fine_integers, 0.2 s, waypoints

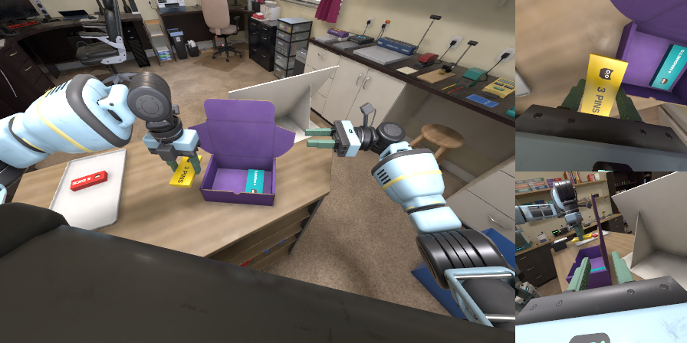R 583 -54 169, -13 99 -6, 99 13 -2, 40. L 426 278 130, 0 0 -100, 11 -99 0, 54. Base. Head 12 51. Camera 161 16 502, 62 13 -78, 21 -98 0
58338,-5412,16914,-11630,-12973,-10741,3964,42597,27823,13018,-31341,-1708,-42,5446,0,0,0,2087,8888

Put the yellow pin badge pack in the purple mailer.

58333,-5404,17030,-11616,-12982,-10755,3964,45058,22151,12510,-31345,-1881,-100,4672,0,8,4,2084,8880
